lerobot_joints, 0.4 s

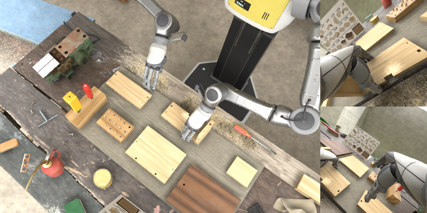R joints 35 64 -66 138 0 -62 83, 537 -164 1015, 29 18 -94, 91 23 33, 101, tips 9 -8 134, 24 108 136, 6 112 135, -11 111 132. L joints 50 36 -89 110 12 -76 98, 556 52 828, 0 0 -100, -100 4 0, 95, tips 10 4 134, 25 -106 137, 7 -108 135, -11 -108 131. Torso joints 810. Base. Camera 999 182 2055, -33 -23 -92, -61 79 2
{"right_j1.pos": 34.5, "right_j2.pos": 64.4, "right_j3.pos": -65.6, "right_j4.pos": 138.3, "right_j5.pos": 0.3, "right_j6.pos": -61.8, "right_j7.pos": 82.5, "right_grip.pos": 98, "right_thumb_x.pos": 9.1, "right_thumb_y.pos": -7.6, "right_thumb_z.pos": 133.8, "right_index_x.pos": 24.4, "right_index_y.pos": 107.8, "right_index_z.pos": 136.2, "right_middle_x.pos": 6.1, "right_middle_y.pos": 112.0, "right_middle_z.pos": 135.3, "right_ring_x.pos": -10.9, "right_ring_y.pos": 111.3, "right_ring_z.pos": 131.8, "left_j1.pos": 49.9, "left_j2.pos": 35.9, "left_j3.pos": -89.1, "left_j4.pos": 109.9, "left_j5.pos": 11.6, "left_j6.pos": -76.3, "left_j7.pos": 98.2, "left_grip.pos": 91, "left_thumb_x.pos": 9.7, "left_thumb_y.pos": 4.0, "left_thumb_z.pos": 133.7, "left_index_x.pos": 24.6, "left_index_y.pos": -105.9, "left_index_z.pos": 136.7, "left_middle_x.pos": 6.6, "left_middle_y.pos": -107.9, "left_middle_z.pos": 135.4, "left_ring_x.pos": -11.4, "left_ring_y.pos": -108.4, "left_ring_z.pos": 131.3, "t1.pos": 810.1, "forward.pos": 0.0, "left.pos": 0.0, "turn_left.pos": 0.0}

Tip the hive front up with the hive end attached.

{"right_j1.pos": 34.5, "right_j2.pos": 64.4, "right_j3.pos": -65.6, "right_j4.pos": 138.3, "right_j5.pos": 0.4, "right_j6.pos": -61.8, "right_j7.pos": 82.5, "right_grip.pos": 97, "right_thumb_x.pos": 8.8, "right_thumb_y.pos": -8.8, "right_thumb_z.pos": 133.1, "right_index_x.pos": 24.5, "right_index_y.pos": 110.3, "right_index_z.pos": 135.1, "right_middle_x.pos": 6.1, "right_middle_y.pos": 110.8, "right_middle_z.pos": 135.3, "right_ring_x.pos": -10.9, "right_ring_y.pos": 111.0, "right_ring_z.pos": 131.8, "left_j1.pos": 49.9, "left_j2.pos": 35.9, "left_j3.pos": -89.1, "left_j4.pos": 109.9, "left_j5.pos": 11.6, "left_j6.pos": -76.3, "left_j7.pos": 98.2, "left_grip.pos": 88, "left_thumb_x.pos": 9.8, "left_thumb_y.pos": 2.2, "left_thumb_z.pos": 133.4, "left_index_x.pos": 24.6, "left_index_y.pos": -112.0, "left_index_z.pos": 135.0, "left_middle_x.pos": 6.6, "left_middle_y.pos": -100.3, "left_middle_z.pos": 135.4, "left_ring_x.pos": -11.4, "left_ring_y.pos": -100.8, "left_ring_z.pos": 131.3, "t1.pos": 810.1, "forward.pos": 0.0, "left.pos": 0.0, "turn_left.pos": 0.0}
